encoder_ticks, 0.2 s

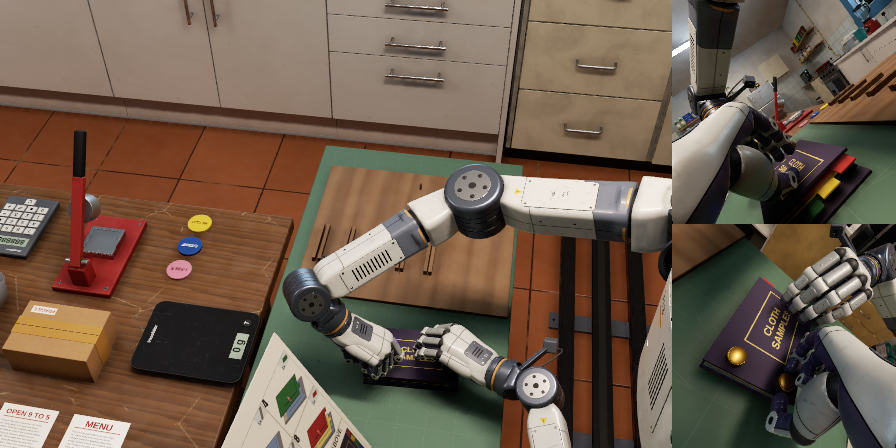R joints 79 14 -103 49 113 -103 -146, 549 -141 26, 0 0 -100, -100 -1 0, 13, tips 17 27 107, 17 67 108, 7 43 74, -10 41 66, -21 39 60. L joints 17 4 -72 101 -52 -53 67, 444 -179 49, 64 -30 -71, -64 31 -70, 14, tips 15 -33 124, 21 -62 126, 4 -62 125, -12 -63 122, -28 -65 109. Torso joints 688. Base. Camera 378 761 1304, 17 -69 -71, -98 -20 -4
2947,2206,880,2603,3335,881,385,13,17,27,107,17,67,108,7,43,74,-10,41,66,-21,39,60,2238,2092,1230,3202,1457,1443,2814,14,15,-33,124,21,-62,126,4,-62,125,-12,-63,122,-28,-65,109,688,0,0,2048

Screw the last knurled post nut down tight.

2947,2199,878,2594,3330,877,376,14,17,26,106,17,67,108,7,44,73,-10,41,66,-21,39,60,2237,2093,1229,3187,1457,1447,2820,42,13,-5,126,21,-63,126,4,-62,125,-12,-64,122,-27,-65,109,687,0,0,2048
